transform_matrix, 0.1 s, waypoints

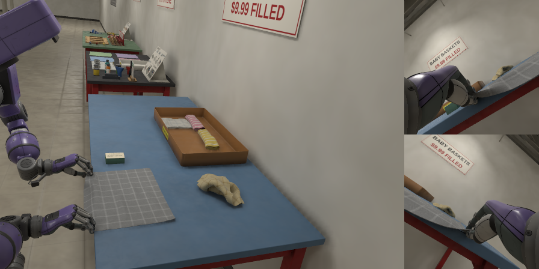R 386 -144 13, 82 0 -57, 57 0 82, 0, tips 16 41 123, 22 53 125, 4 49 124, -13 47 122. L 387 188 11, 82 0 -57, -57 0 -82, 0, tips 15 -39 126, 22 -51 126, 4 -51 126, -13 -47 122. Base. Camera 373 -1010 694, 34 86 -37, 94 -32 12
right matrix: -0.004 0.573 0.820 0.386 1.000 0.005 0.002 -0.144 -0.003 0.820 -0.573 0.013; gripper: 0.000; thumb: 0.016 0.041 0.123; index: 0.022 0.053 0.125; middle: 0.004 0.049 0.124; ring: -0.013 0.047 0.122
left matrix: 0.003 -0.573 0.819 0.387 -1.000 0.001 0.004 0.188 -0.003 -0.819 -0.573 0.011; gripper: 0.000; thumb: 0.015 -0.039 0.126; index: 0.022 -0.051 0.126; middle: 0.004 -0.051 0.126; ring: -0.013 -0.047 0.122
base: 0.000 0.000 0.000

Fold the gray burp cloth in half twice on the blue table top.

right matrix: -0.004 0.579 0.815 0.386 1.000 0.004 0.002 -0.144 -0.002 0.815 -0.579 0.013; thumb: 0.017 0.056 0.117; index: 0.020 0.045 0.121; middle: 0.004 0.046 0.123; ring: -0.013 0.047 0.121
left matrix: 0.006 -0.573 0.819 0.387 -1.000 -0.007 0.002 0.188 0.005 -0.819 -0.573 0.011; thumb: 0.017 -0.060 0.118; index: 0.020 -0.037 0.121; middle: 0.005 -0.044 0.123
base: -0.001 0.000 0.000
